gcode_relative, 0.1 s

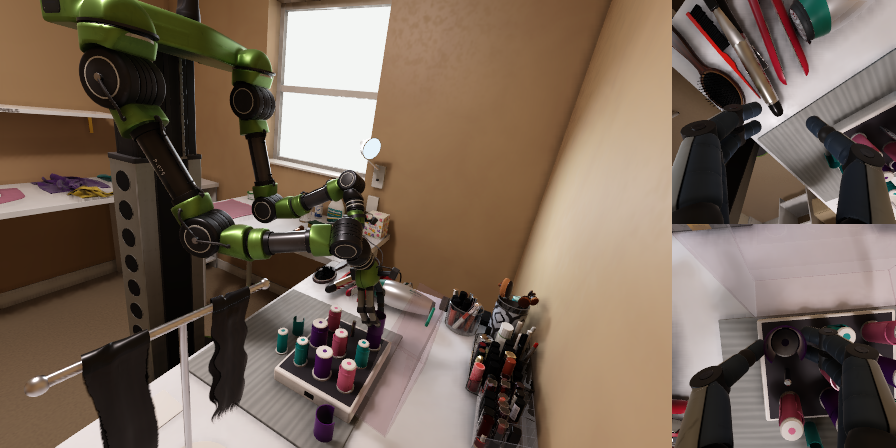R 694 -35 134, 38 -7 -92, -9 -100 4, 36, tips 0 -26 145, 12 26 147, -12 27 146. L 523 200 178, 0 0 -100, 67 -74 0, 49, tips 0 33 145, 12 -32 146, -12 -33 147. Base. Camera 811 -703 593, -34 88 -32, 91 40 12

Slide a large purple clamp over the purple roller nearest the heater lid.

T1 G91 G1 X-0.4 Y0.0 Z-9.9 A0.0 B0.0 C0.0 S21.4
T2 G91 G1 X0.0 Y0.0 Z0.0 A0.0 B0.0 C0.0 S49.3
